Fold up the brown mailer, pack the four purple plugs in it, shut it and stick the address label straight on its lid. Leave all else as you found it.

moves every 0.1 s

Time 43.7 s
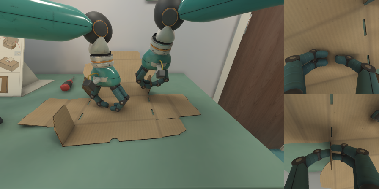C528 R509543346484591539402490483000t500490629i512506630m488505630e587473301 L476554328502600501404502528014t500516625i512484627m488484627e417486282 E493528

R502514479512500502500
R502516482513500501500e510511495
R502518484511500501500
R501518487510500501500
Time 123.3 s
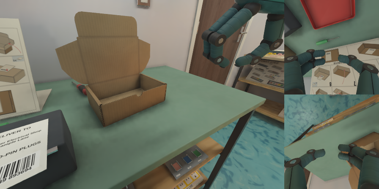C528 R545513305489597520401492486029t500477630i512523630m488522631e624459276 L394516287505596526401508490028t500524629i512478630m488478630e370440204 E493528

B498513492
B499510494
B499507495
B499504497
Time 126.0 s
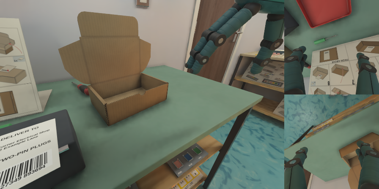C528 R545513305489597520401492486126t500426646i512573647m488573647e624459276 L394516287505596526401507490126t500576646i512426647m488426647e370440204 E493528

hold
Rt500506500i500493500m500493500 L493501491499493500500t500494500i500506500m500506500
Rt500512500i500487500m500487500 L486502482499485500500t500487500i500512500m500512500
Rt500511500i500488500m500488500 L483502479499482499500i500511500m500511500
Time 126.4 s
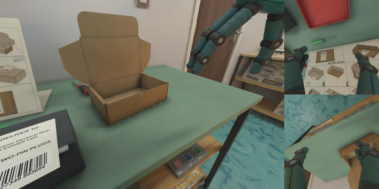C528 R545513305489597520401492486124t500429646i512570647m488569647e624459276 L392516284503597525402507483125t500572646i512430647m488430647e371438200 E493528

Rt500509500i500489500m500489500 L484501479499483499500t500491499i500510499m500511499
Rt500507500i500489500m500488500 L484502479499483500500t500493500i500511500m500511500
Ri500488500m500488500 L483502480499483500500t500494500i500511500m500511500
Rt500506499i500489500m500489500 L483502480498483500500t500494500i500512500m500512500
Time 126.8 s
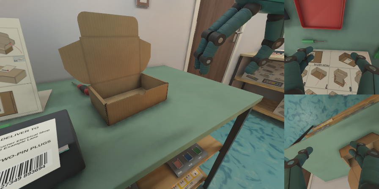C528 R545513305489597520401492486093t500442646i512553647m488552647e624459276 L383517274497597524411508454095t500558646i512446647m488447647e374433192 E493528

Rt500507499i500489500m500488500 L483502480498483499500t500494500i500511500m500511500
Rt500508500i500488500m500488500 L484502479499482499500t500493500i500511500m500511500
Rt500508500i500488500m500488500 L484502479499482500500t500492500i500512500m500512500
Rt500509500i500488500m500488500 L484502479498483500500t500491500i500512500m500512500
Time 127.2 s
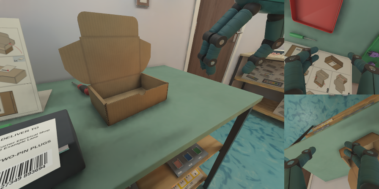C528 R545513305489597520401492486071t500450646i512539647m488538647e624459276 L376518265492598521427508432073t500550646i512460647m488460647e378429186 E493528

Rt500509500i500488500m500488500 L483502480498483500500t500491500i500511500m500511500
Rt500509500i500488500m500488500 L483502480499483500500t500491500i500505500m500505500e506496489
Rt500511500i500494500m500495500 L483502480499483499500t500491500i500504500m500504500
Rt500512500i500494500m500495500 L484502481498483499500t500488500
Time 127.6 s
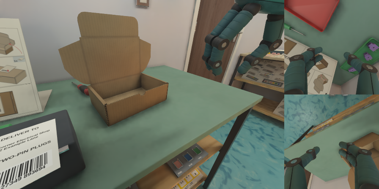C528 R545514305489597520401492486047t500462646i512526647m488526647e624459276 L368519256488598516447508415053t500540646i512469647m488469647e381426181 E493528

Rt500512500 L485504481498484500500t500499499i500503499m500503499
Rt500501500i500498500 L486504482499484500500t500496499i500506499m500505499
Rt500504499i500495499m500495499 L486504483499484500500t500499500i500501500m500501500
Rt500502500i500499500m500499500 L486505483498484500500t500494500i500502500m500502500
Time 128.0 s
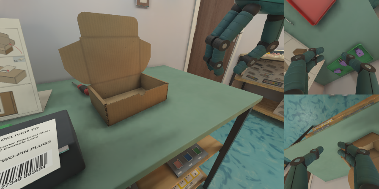C528 R545514305489597520401492486036t500470646i512523647m488522647e624459276 L362521248486598511470506405043t500534645i512473646m488473646e383424180 E493528

Rt500506499i500497499m500498499 L486505482498485500500t500498500i500498500m500498500
Rt500503500i500502500m500502500 L486505482499485499500t500498500
Ri500500499m500500499 L486505483499484500500t500499500m500498500
Rt500502500i500502500m500502500 L486505483499484500500
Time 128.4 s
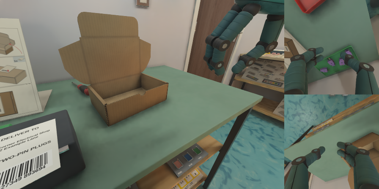C528 R545514305489597520401492486030t500474645i512522646m488522646e624459276 L356524240485599506493505400042t500531645i512471646m488471646e384423179 E493528

L485505483499485500500
Rm500501501 L486505483498485499500
L486505483498485499500
L486505483499485500500
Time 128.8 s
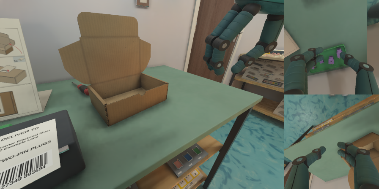C528 R545514305489597520401492486030t500476645i512523646m488523647e624459276 L349526232486599500517503401042t500530645i512471646m488471646e384422180 E493528

L486505483499484500500e499502499
L486508482498485500500e497504501
L485512482499486500500
L484519481499487500500
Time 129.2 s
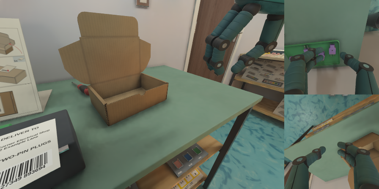C528 R545513305489597520401492486030t500476645i512523646m488523647e624459276 L343529224487599496539501408042t500530645i512471646m488471646e383423180 E493528

L484522481499488500500
L490515488499493500500
hold
hold
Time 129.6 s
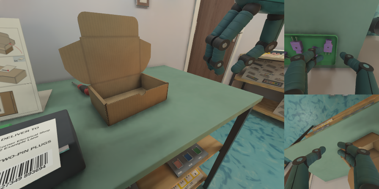C528 R545513305489597520401492486030t500476645i512523646m488523647e624459276 L339536219488599493549500413042t500530645i512471646m488471646e380426183 E493528

hold
hold
L491501513500499500500
L481502527
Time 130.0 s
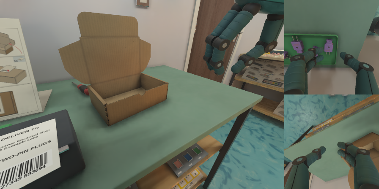C528 R545513305489597520401492486030t500476645i512523646m488523647e624459277 L337536221488599493550500413042t500530645i512471646m488471646e379427184 E493528

L478503533500499500500
L478503533500498500500
L478502532
L479503530500499501500
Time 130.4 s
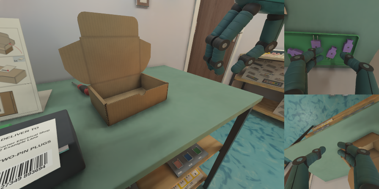C528 R545513305489597520401492486030t500476645i512523646m488523647e624459276 L327537235489599493551500414042t500530645i512471646m488471646e373435194 E493528

L483507526500499501500
L487511520
L492514511500499500500
L496517504
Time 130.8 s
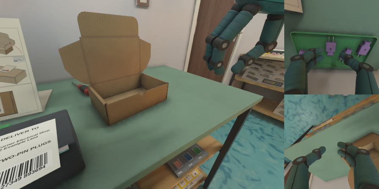C528 R545513305489597520401492486030t500476645i512523646m488523647e624459276 L322540244489599492552500415042t500530645i512471646m488471646e369442202 E493528

L499518501
L500517500
L500510500
L500503499
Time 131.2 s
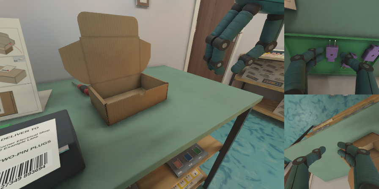C528 R545513305489597520401492486030t500476645i512523646m488523647e624459276 L321548244489599492553499415042t500530645i512471646m488471646e368445205 E493528

hold
Lt500496500i500504500m500503500
Lt500492500i500507500m500507500
Lt500492498i500505499m500506499
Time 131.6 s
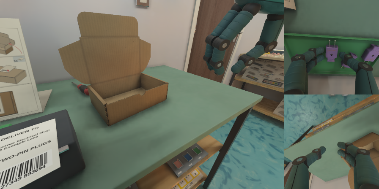C528 R545513305489597520401492486030t500476645i512523646m488523647e624459276 L321548244488599492553500415036t500527645i512474646m488474646e368445204 E493528

Lt500498500i500502500m500502500
Lt500496500i500504500m500504500
Lt500497501
hold
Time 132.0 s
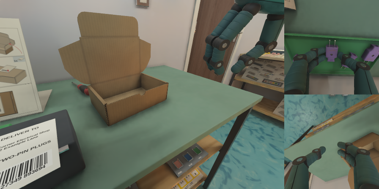C528 R545513305489597520401492486030t500476645i512523646m488523647e624459276 L321548244488599492553500415027t500523646i512478646m488478646e368445204 E493528

Lt500493498i500505499m500505499
Lt500481492i500514495m500514495
Lt500472486i500522492m500521492
L500498500m500521492
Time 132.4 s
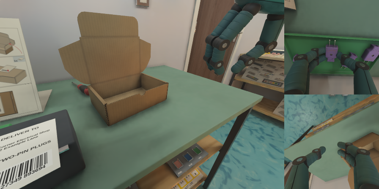C528 R545513305489597520401492486030t500476645i512523646m488523647e624459276 L321548244489599492553500415024t500520644i512479646m488479646e368445204 E493528

L500485501t500473487i500523491m500523491
L501470502t500473487
L505461503m500524491
L510459506t500478490i500519493m500519493
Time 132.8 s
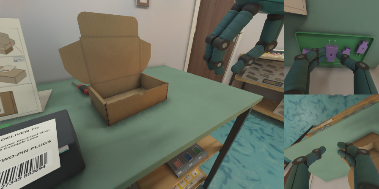C528 R545513305489597520401492486030t500476645i512523646m488523647e624459276 L323534245488599493553500415024t500520644i512479646m488479646e370440200 E493528

L517462509500501500500t500481492i500517494m500517494
L526468511500503500500t500478490i500519493m500519493
L537479512500506500500t500481492i500517494m500517494e506491485
L545489512500509500500
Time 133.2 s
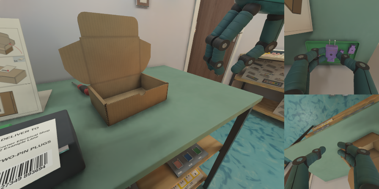C528 R545514305489597520401492486030t500476645i512523646m488523647e624459276 L336522250487599494547500412024t500520644i512479646m488479646e373434193 E493528

L549496513500510499500
L550499514500510499500
L550500517500511499500
L550500520500512499500
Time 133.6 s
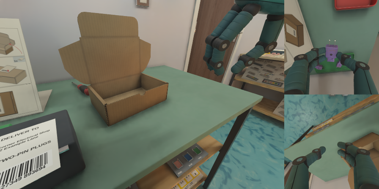C528 R545514305489597520401492486030t500476645i512523646m488523647e624459276 L358522257487599496532500405024t500520644i512479646m488479646e374433192 E493528

L550501522500512499500
L549501523500512500500
L549500524500512500500
L548500524500512499500
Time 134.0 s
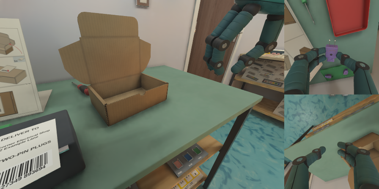C528 R545514305489597520401492486030t500476645i512523646m488523647e624459276 L380522267486599498513500401024t500520644i512479646m488479646e371437200 E493528

L548500523500512499500
L549500523500512499500
L549500523500513500500
L549500523500513500500
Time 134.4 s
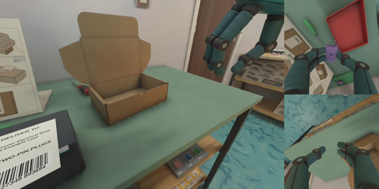C528 R545514305489597520401492486030t500476645i512523646m488523647e624459276 L402522277486599501494500400024t500520644i512479646m488479646e368447215 E493528

L549500523500512499500e504523550
L549500522500512499500e510521551
L549500522500512500500e514521552
L549501522500512500500e519520552
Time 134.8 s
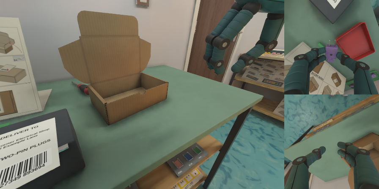C528 R545513305489597520401492486030t500476645i512523646m488523647e624459277 L423521288486599503476500403024t500520644i512479646m488479646e371456238 E493528

L549500522501512500500e523516549
L549500522500512500500
L548501524500512500500
L545501527500512499500
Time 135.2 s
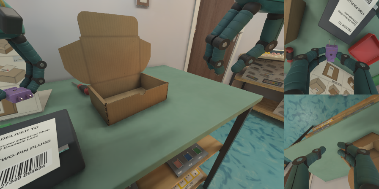C528 R545513305489597520401492486030t500476645i512523646m488523647e624459277 L444522298487599505459499409024t500520644i512479646m488479646e383464260 E493528

L541500532500512499500
L537500537501512500500
L534501541501511500500
L533501543501511499500t500480492i500518494m500518494
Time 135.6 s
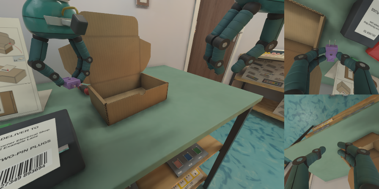C528 R545513305489597520401492486030t500476645i512523646m488523647e624459277 L459522313488599507445499416024t500520644i512479646m488479646e400467275 E493528

L532500543501511499500t500477490i500521492m500521492
L532500543501511500500t500474488i500523491m500523491e541497521
L532500543500511500500t500473487i500524491m500524491
L531500543501511500500
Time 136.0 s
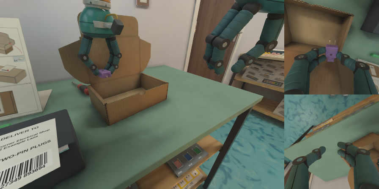C528 R545513305489597520401492486030t500476645i512523646m488523647e624459277 L474522334490599509431499428023t500520644i512479646m488479646e418467284 E493528

L531503542501510499500i500523491m500523491
L530505539501509499500
L529510532501506500500
L526514525501504500500
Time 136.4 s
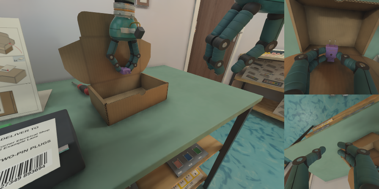C528 R545513305489597520401492486030t500476645i512523646m488523647e624459277 L488525350491599510423499436023t500520644i512479646m488479646e440468289 E493528

L516511515t500474488i500522491m500522491
hold
Lt500476490i500520492m500520492
Lt500482493i500516494m500516494
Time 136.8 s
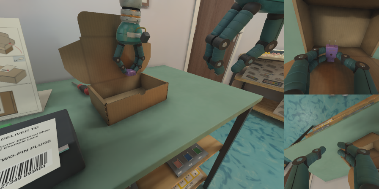C528 R545513305489597520401492486030t500476645i512523646m488523647e624459277 L490527352491599510422500437024t500520645i512479646m488479646e447469289 E493528

hold
hold
L503511499
L505523498
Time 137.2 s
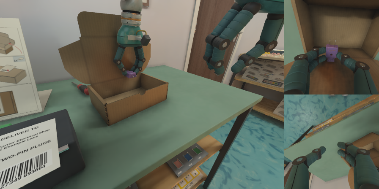C528 R545513305489597520401492486030t500476645i512523646m488523647e624459277 L491530352492599511422500437024t500521645i512479646m488479646e447470289 E493528

L505529498
L503528499
L501526499
L501524500
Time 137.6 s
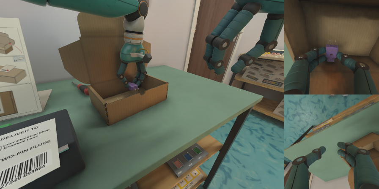C528 R545513305489597520401492486030t500476645i512523646m488523647e624459276 L492542352491599510422500437024t500521645i512479646m488479646e450477288 E493528

L500521500
L500517500t500486495i500512496m500512496e503505499
L500509500t500495499i500504499m500504499
L500502500t500501500i500499500m500499500
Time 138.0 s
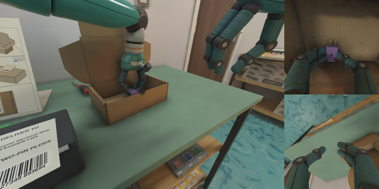C528 R545513305489597520401492486030t500476645i512523646m488523647e624459277 L492547352491599511422500437026t500522645i512479646m488479646e451480288 E493528

Lt500502500i500498500m500498500
Lt500503500i500497500m500497500
Li500497500m500497500
hold
Lt500502500i500498500
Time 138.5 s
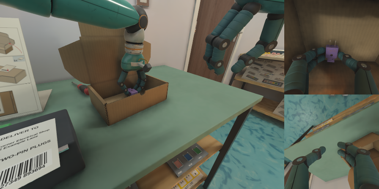C528 R545513305489597520401492486030t500476645i512523646m488523647e624459277 L492548352491599511422500437032t500525645i512475646m488475646e451480288 E493528

L500497500t500502500m500499500
L500481500t500502500i500499500
L499464500t500504500i500497500m500497500
L496456499i500497500m500497500
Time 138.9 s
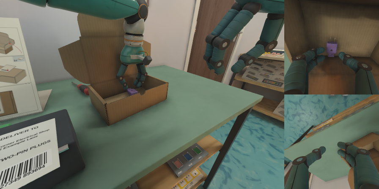C528 R545513305489597520401492486030t500476645i512523646m488523647e624459276 L492540352492599511422500437036t500528645i512474646m488474646e449476289 E493528

L493458494
L485464486500498500500
L478472478500497500500
L472483469499495500500e454490494
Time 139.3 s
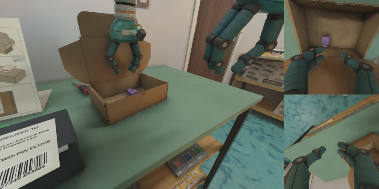C528 R545513305489597520401492486030t500476645i512523646m488523647e624459276 L486524346491599511424501435041t500530645i512472646m488472646e436468289 E493528

L469492462499493500500
L468497458499492500500
L468501457499492500500
L467501456499492501500
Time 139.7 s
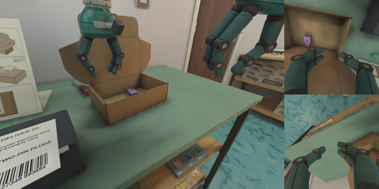C528 R545514305489597520401492486030t500476645i512523646m488523647e624459276 L472522328490599510431501428041t500530645i512471646m488471646e415468283 E493528

L467500456499491500500
L468500456499491500500
L467501456499492500500e462495475
L465501459499492500500
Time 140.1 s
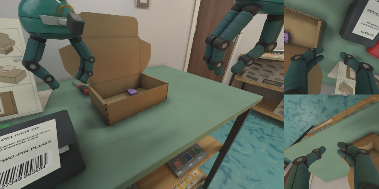C528 R545514305489597520401492486030t500476645i512523646m488523647e624459276 L458522308489599509441501420041t500530645i512471646m488471646e397467272 E493528

L462500463499491500500
L458500468499491500500
L455501473499491500500
L453500476499491500500
